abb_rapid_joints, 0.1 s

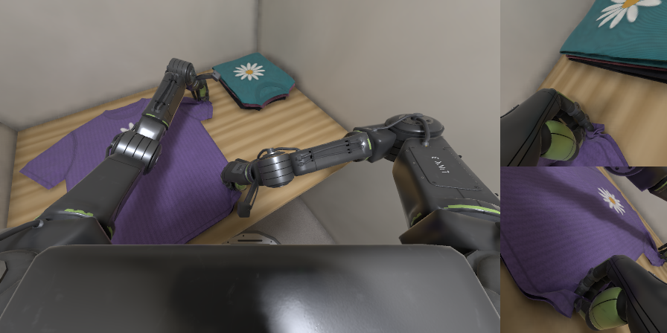R joints 73 26 -100 130 38 -63 54, 299 46 15, 1 0 -100, 49 87 1, 0, tips 17 44 122, 22 58 125, 4 59 125, -12 54 122, -28 57 109. L joints 60 12 -32 47 23 -64 17, 712 199 16, 1 -1 -100, -100 -3 -1, 0, tips 12 -55 116, 23 -55 124, 2 -61 125, -12 -54 122, -28 -56 109. Torso joints 342. Base. Head 0 60. Camera 89 0 514, 50 0 -87, 0 -100 0
T_ROB_R: MoveAbsJ [73.1,25.7,-99.6,130.2,37.6,-62.8,53.8], vmax, fine, tool0;
T_ROB_R: g_MoveTo 0.0;
T_ROB_R: Set_thumb [16.8,43.8,121.5];
T_ROB_R: Set_index [21.9,58.1,124.5];
T_ROB_R: Set_middle [4.4,58.7,124.5];
T_ROB_R: Set_ring [-12.2,54.4,121.8];
T_ROB_R: Set_little [-27.9,56.8,109.3];
T_ROB_L: MoveAbsJ [59.9,11.8,-31.9,47.4,23.4,-63.6,17.4], vmax, fine, tool0;
T_ROB_L: g_MoveTo 0.0;
T_ROB_L: Set_thumb [11.8,-55.2,116.2];
T_ROB_L: Set_index [22.5,-55.0,123.8];
T_ROB_L: Set_middle [2.1,-60.5,125.2];
T_ROB_L: Set_ring [-12.2,-54.3,121.9];
T_ROB_L: Set_little [-27.9,-56.0,109.2];
Set_torso [342.5];
Set_base [0.0,0.0,0.0];
Set_head [0.0,59.9];

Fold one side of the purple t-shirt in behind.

T_ROB_R: MoveAbsJ [73.0,25.7,-99.7,130.0,37.7,-62.8,53.7], vmax, fine, tool0;
T_ROB_R: Set_thumb [21.1,78.7,99.7];
T_ROB_R: Set_index [19.5,36.0,114.4];
T_ROB_R: Set_middle [4.7,46.7,119.6];
T_ROB_R: Set_ring [-12.2,54.0,121.8];
T_ROB_R: Set_little [-28.0,55.3,109.3];
T_ROB_L: MoveAbsJ [60.0,11.7,-31.9,47.1,23.4,-63.5,17.3], vmax, fine, tool0;
T_ROB_L: Set_thumb [20.3,-76.4,102.3];
T_ROB_L: Set_index [19.8,-35.2,114.7];
T_ROB_L: Set_middle [5.0,-45.6,119.3];
T_ROB_L: Set_ring [-12.2,-53.3,121.9];
T_ROB_L: Set_little [-27.9,-55.0,109.2];
Set_head [-0.2,59.9];
